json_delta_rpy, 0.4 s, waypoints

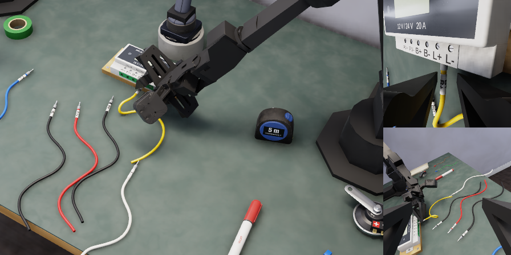R 308 -250 242, 15 95 -28, 92 -24 -32, 66. L 183 18 25, -4 -71 -70, 1 70 -71, 18. Camera 925 542 948, -58 -32 -75, -51 86 3

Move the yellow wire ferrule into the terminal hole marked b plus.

{"right": {"position": {"x": 0.4, "y": -0.1, "z": -0.1}, "rotation": {"roll": 0.0, "pitch": 0.1, "yaw": -0.2}}, "left": {"position": {"x": -0.1, "y": -2.8, "z": 1.6}, "grip": 0.00}}
